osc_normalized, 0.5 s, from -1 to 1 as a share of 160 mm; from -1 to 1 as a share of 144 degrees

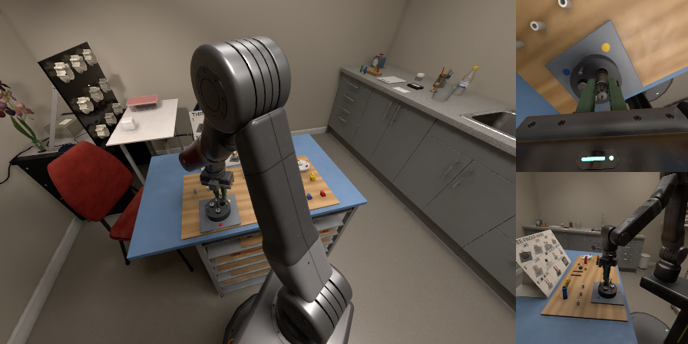R 233 421 99, 0 0 -100, 34 -94 0, 19. Base. Head 31 43. Camera -99 46 675, 62 38 -68, 52 -85 0

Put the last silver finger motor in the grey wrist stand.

[0.003, -0.002, -0.074, -0.001, 0.004, 0.000, 1.00, 0.000, 0.000, 0.000, 0.000, 0.000]
